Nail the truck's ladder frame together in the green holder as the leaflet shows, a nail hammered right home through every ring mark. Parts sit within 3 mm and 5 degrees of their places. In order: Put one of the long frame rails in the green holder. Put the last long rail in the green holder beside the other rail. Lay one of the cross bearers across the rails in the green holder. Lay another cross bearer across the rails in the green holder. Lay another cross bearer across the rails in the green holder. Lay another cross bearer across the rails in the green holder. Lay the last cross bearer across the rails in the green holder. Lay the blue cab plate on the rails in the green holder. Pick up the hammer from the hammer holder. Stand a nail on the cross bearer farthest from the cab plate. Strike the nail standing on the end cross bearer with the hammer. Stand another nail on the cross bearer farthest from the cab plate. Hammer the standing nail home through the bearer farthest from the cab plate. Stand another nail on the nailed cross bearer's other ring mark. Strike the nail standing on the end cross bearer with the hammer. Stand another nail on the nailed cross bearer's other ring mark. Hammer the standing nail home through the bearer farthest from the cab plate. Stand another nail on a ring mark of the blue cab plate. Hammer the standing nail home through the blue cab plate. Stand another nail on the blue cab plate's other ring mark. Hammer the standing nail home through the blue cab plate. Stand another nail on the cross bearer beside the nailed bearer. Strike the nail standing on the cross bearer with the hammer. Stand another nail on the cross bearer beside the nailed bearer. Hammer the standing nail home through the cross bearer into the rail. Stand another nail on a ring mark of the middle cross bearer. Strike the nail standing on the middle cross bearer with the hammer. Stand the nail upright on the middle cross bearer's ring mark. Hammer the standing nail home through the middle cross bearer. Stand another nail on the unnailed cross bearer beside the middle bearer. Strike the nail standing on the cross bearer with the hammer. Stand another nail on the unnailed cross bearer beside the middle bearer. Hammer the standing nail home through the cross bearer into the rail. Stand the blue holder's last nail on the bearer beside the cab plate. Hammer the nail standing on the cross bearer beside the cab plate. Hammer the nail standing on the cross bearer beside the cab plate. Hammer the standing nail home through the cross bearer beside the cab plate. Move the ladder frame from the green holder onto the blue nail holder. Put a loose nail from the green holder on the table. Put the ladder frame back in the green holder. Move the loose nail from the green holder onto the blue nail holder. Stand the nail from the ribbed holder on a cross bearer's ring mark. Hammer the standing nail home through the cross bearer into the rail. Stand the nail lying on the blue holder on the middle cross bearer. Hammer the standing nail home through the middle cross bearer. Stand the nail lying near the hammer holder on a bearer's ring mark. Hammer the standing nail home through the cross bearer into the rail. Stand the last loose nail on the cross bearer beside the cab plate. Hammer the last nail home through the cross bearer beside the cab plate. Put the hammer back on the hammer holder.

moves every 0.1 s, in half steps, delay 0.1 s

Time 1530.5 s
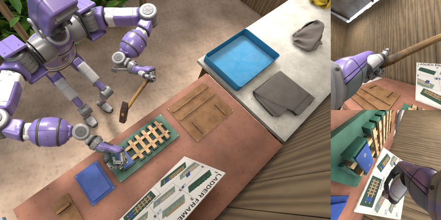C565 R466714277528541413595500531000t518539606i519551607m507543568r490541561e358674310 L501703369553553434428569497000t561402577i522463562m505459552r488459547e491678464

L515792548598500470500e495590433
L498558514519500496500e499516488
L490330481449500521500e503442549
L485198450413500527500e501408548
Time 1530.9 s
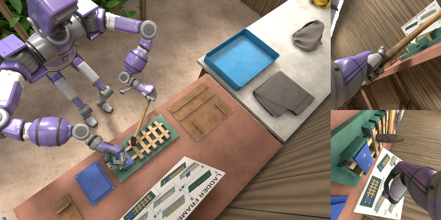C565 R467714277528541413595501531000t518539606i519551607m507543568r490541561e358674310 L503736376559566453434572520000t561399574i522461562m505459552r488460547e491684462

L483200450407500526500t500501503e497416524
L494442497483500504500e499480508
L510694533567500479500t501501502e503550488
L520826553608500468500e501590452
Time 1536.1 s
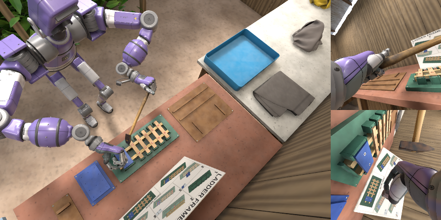C565 R465714274528541413595501531000t518539606i519551607m507543568r490541561e356674310 L502720369557562446432573512000t564403579i522463562m505459552r488459548e491681457

R469500434 L482498422e490506424
R474498445 L483496432e487508434
R480500460 L487498450496500504500e489504453
R490498481 L493498475e494502477
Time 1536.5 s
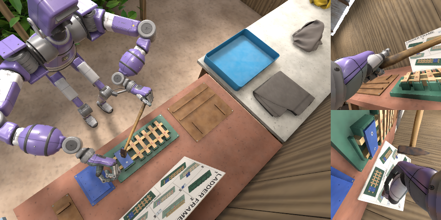C565 R459714262528541413595500531000t518539606i519551607m507543568r490541561e353673310 L498720353557562446432573512000t564403579i522463562m505459552r488459548e488682442

Le498506496
R500498500 L500496500
Rt500501499
L500498500494500503500
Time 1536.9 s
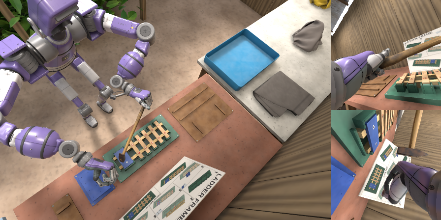C565 R459714260528541413595500531000t518539606i519551607m507543568r490541561e352673310 L498720351557562446432572512000t564403579i522463562m505459552r488459548e488682442

hold
L495424487469500511500e501480506
L490294465423500524500e499450506
L491340475442500518500e499464506
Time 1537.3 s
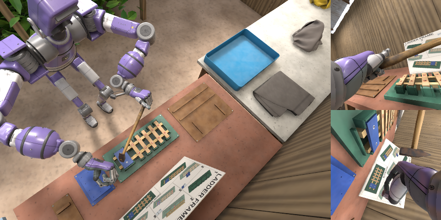C565 R459714260528541413595501531000t517539605i519551607m507543568r490541561e352673310 L497708348554556437429570501000t564404580i522464562m505459552r488459548e488677442

L504584519525500493500e502526502
L515782544591500474500e496578479
L518844554614500468500e481604450
Rt500502500 L506688533562500481500
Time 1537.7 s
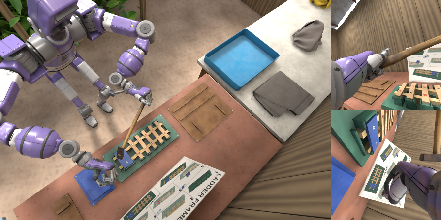C565 R459714260528541413595501531000t517539605i519551607m507543568r490541561e352673310 L499731353558566453434572519000t564403579i522463562m505459552r488459548e487688438

L492428495477500508500e508474519
L490252465427500526500e518412542
L486168446400500531500t503505505e507400525
L487302470438500517500t501501501e501448510
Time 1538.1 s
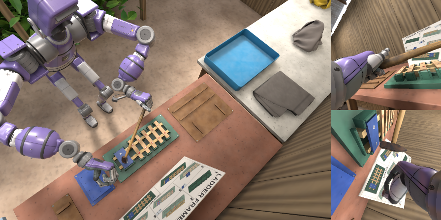C565 R459714260528541413595501531000t517539606i519551607m507543568r490541561e352673310 L497710349553555436428569500000t563403579i522463561m505459552r488459548e488677442

L502578518527500491500t501502501e502520502
L517778544592500472500e496572479
L520836553612500466500e480600447
L506678533562500483500e484558464
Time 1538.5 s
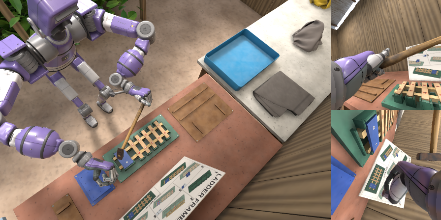C565 R459714260528541413595501531000t517539606i519551607m507543568r490541561e352673310 L499732353559566452434573519000t563403579i522463561m505459552r488459548e487688437

L490430497481500510500e508478521
L492252465427498524500e518418542
L488170446398500529500e507400525
L487298470436502517500t498500501e501446510
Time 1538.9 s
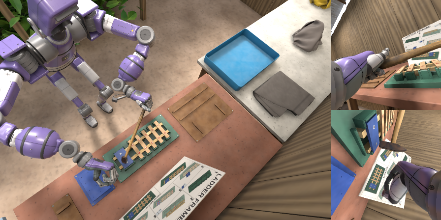C565 R459714260528541413595501531000t517539606i519551607m507543568r490541561e352673310 L498710349554555436428570499000t563403579i522464561m505459552r488459548e488677442

L502580518529502493500t501501501e502522504
L517776544593500474500e494572477
L518832552612500466500e478598443
L506684533562502481500e484560464
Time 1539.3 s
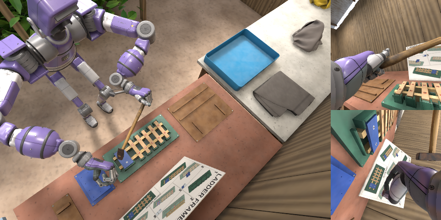C565 R459714260528541413595501531000t517539606i519551607m507543568r490541561e352673310 L499731353558566453433572519000t564403579i522463562m505459552r488459548e487688437

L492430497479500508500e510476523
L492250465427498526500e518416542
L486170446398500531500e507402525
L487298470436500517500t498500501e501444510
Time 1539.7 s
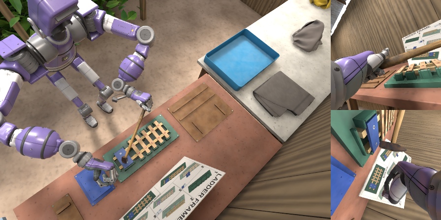C565 R459714260528541413595501531000t517539606i519551607m507543568r490541561e352673310 L498711349554556437428570501000t563403579i522464561m505459552r488459548e488678442

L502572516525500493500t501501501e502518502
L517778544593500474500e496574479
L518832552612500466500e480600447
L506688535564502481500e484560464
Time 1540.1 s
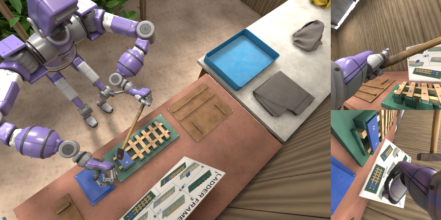C565 R459714260528541413595501531000t517539606i519551607m507543568r490541561e352673310 L499731353558566453433572519000t564403578i522463561m505459552r488459548e487688437

L492426495479500508500e510474523
Rt500501499 L492324479452500517500e514436534
L494374483469500509500e508450519
L496460496t499501501e502484504
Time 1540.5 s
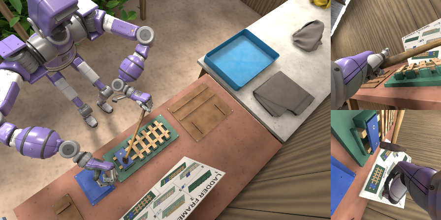C565 R459714260528541413595501531000t517539606i519551607m507543568r490541561e352673310 L498721351556561444431572510000t563402578i522463561m505459552r488459548e488682441

Lt501502502e500500500
hold
R493496511t501498503i500502503m500500501 L501494508501500508500
R481494530t501480516i496520516m500500502r500499502 L502492518504500523500
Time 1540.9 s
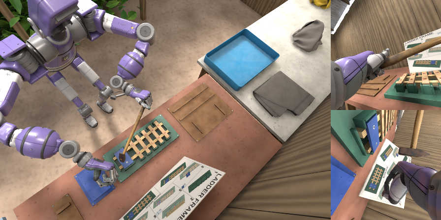C565 R459714260528541413595501531000t517539606i519551607m507543568r490541561e352673310 L498720351556562445431572511000t563403579i522463562m505459552r488459548e488682442

R473492543t498459519i494546518r500499505 L503488530504498537500
R468490549t499454512i497550510m499500505r500499505 L502486540507498549500
R466488553t499469503 L503484545510498555500e507466565
R466488551t499485498 L503486547510498557500
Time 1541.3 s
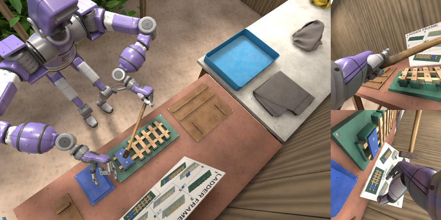C565 R452712269528541413595500531059t516497625i514599625m506543572r490540565e343673311 L498719359537579451414549514000t563403579i522463562m505459552r488459547e490676454

R466492551 L505486547510498557500
R466492551 L505488547510498555500
R468490551 L505486545510496555500
R466490551 L505486545510496557500
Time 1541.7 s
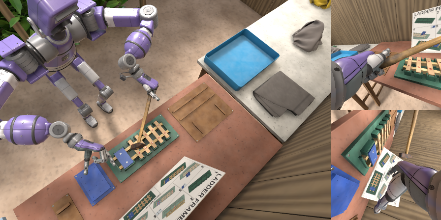C565 R445710281528541413595500531071t516488623i515606624m506543574r490540566e335674312 L497717369502592460401509515000t563403579i522463562m505459552r488459547e490672466

R466490553e481504504 L505490545510498557500e496488540
R468490553e471498509 L505492545510498557500e499492526
R469492547e475498509 L505492545510498555500
R471494541 L505494545508498553500
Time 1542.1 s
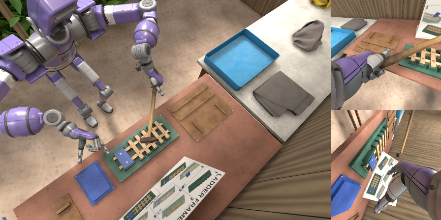C565 R438708292528540413595500531071t516488623i515606624m506543574r490540566e328674313 L497715379465588469406467510000t563403579i522462563m505459552r488459547e489671473

R481494530 L504492537505498545500
L501496526504500533500
R500500502 L500496516502500520500
R500500500
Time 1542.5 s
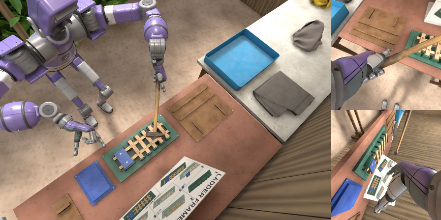C565 R434707297528541413595500531071t516488623i515606624m506543574r490540566e326675314 L496714386441576474420440506000t563403579i522462563m505459552r488459547e489672474

hold
L500498500
L500498500494500497500
hold
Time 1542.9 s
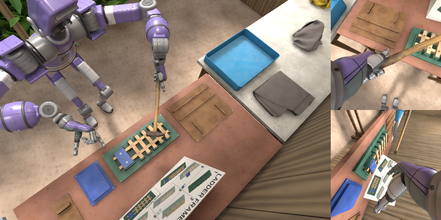C565 R434707297528541413595501531071t516488623i515606624m506543574r490540566e326675314 L496714387439575474422438506000t563403579i522462563m505459552r488459547e489672474

hold
hold
R500494500 L502492500
R500482500e498504500 L500482500e500508496
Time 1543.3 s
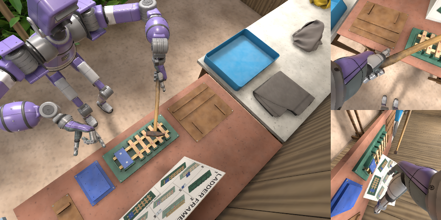C565 R434706297528541413595501531071t516488623i515606624m506543574r490540566e326675314 L496713387440575474421439506000t563403579i522462563m505459552r488459547e489672475

R500468500e498506500 L500468500e501512492
R498464500e496502502 L500460500e499502494
R498456500e498488504 L500452500494500497500e497488494
R498456500498500498500e498476504 L500456500e496482496
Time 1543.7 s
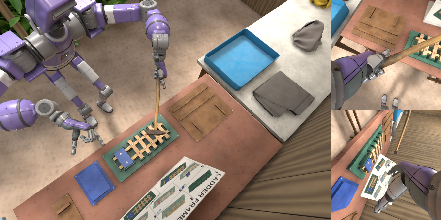C565 R434698297528541413595500531071t516488623i515606624m506543574r490540566e325674314 L496705387440576474421439506000t563403579i522462563m505459552r488459547e489672473

R500454502e500472502 L500454500e494476495
R500456502e500472502 L500454500e496476496
R500458500e502474502 L500456500e496478496
R500460500e502474502 L500460500e496476496
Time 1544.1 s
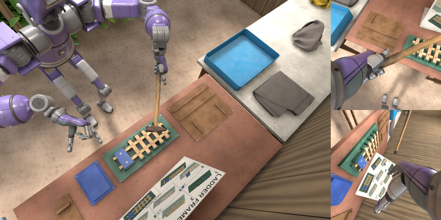C565 R434688297529540413595500531071t516488623i515606624m506543574r490540566e325668315 L496695387440576474421439506000t563403579i522462563m505459552r488459547e489667471

R500460500e502472502 L500458500e496472496
R500458500e502474502 L502458500494500499500e496474496
R500458500e502472502 L500456500e494474495
R500458500e502470504 L500456500e494470495
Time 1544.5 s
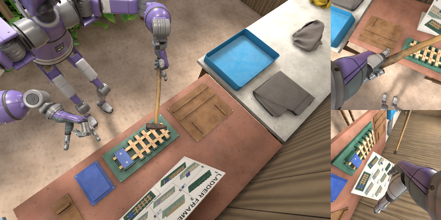C565 R434679297529540413595500531071t516488623i515606624m506543574r490540566e325662316 L497686387440576474421439506000t563403579i522462563m505459552r488459547e488661470

R500454500e502470504 L500454500e495468493
R500454500e502470504 L500454502e493470493
R500460500e502472504 L500458502e493474493
R500470500e501478506 L500468500e491478493
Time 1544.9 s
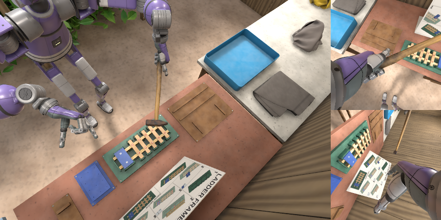C565 R435670297529540413595500531071t516488623i515606624m506543574r490540566e326656317 L496677387440576474421439506000t563403579i522462563m505459552r488459547e486655468

R500482500500500502500e501490506 L500480500496500500500e493490491
R500496500e502506504 L500496500e497508492
R500504500 Le498510496
hold
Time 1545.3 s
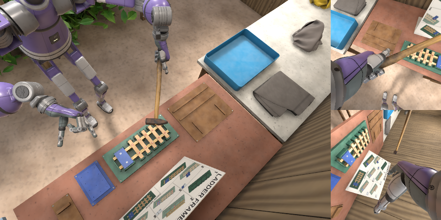C565 R435669297528540413595501531071t516488623i515606624m506543574r490540566e326656317 L497676387440576474421439506000t563403579i522462563m505459552r488459547e485655467

hold
hold
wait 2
B500499500
B500496499
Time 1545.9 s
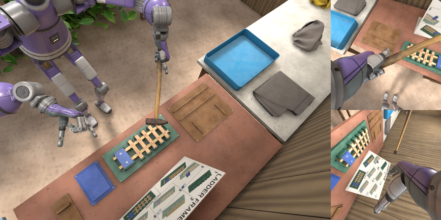C565 R435668297528540413595501531071t516488623i515606624m506543574r490540566e326656317 L496675387440576474421439506000t564403579i522462563m505459552r488459547e485655467

B501493499
B502490499
R498500498502500500500 B502487498
B502483497
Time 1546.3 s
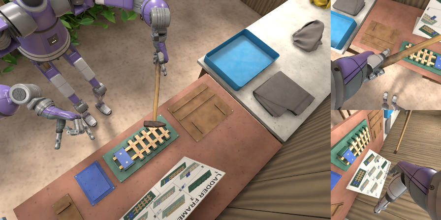C565 R432668293528541413595501531071t516488623i515606624m506543574r490540566e323656314 L494675383440576474421439507000t563403579i522462563m505459552r488459547e483655463

B502480497
B503477497
B503475496
B504472495
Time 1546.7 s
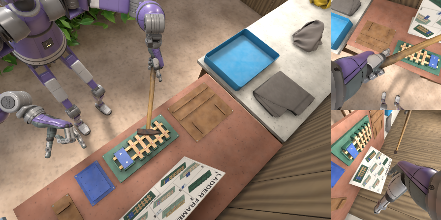C565 R425668284527541413596501530071t516488623i515606624m506543574r490540566e317655306 L488675373440576475421439507000t564403579i522462563m505459552r488459547e478655454

B504470495
B504468495
B504465495
B505464495
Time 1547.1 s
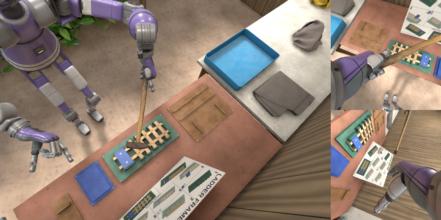C565 R415668271525541412596501528071t516488623i515606624m506543574r490540566e307655295 L480675360439576476421439509000t563403579i522462563m505459552r488459547e471655440

B505463494
B505462494
B504462494
B505461494
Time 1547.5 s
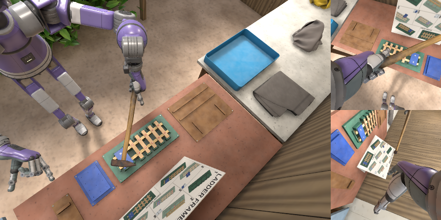C565 R403668256524541412596500526071t516488623i515606624m506543574r490540566e296655282 L469675343439576477421439510000t564403579i522462563m505459552r488459547e462655424

R500498502 B505460494
B505460494
B505461494
B505462494
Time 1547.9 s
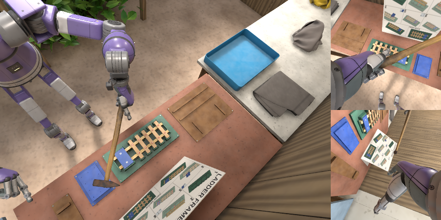C565 R390668241522541412597500525071t516488623i515606624m506543574r490540566e284655269 L458675327438576478421439511000t564403579i522462563m505459552r488459547e452655408

B505462494
B504464494
B504466495
B504466495
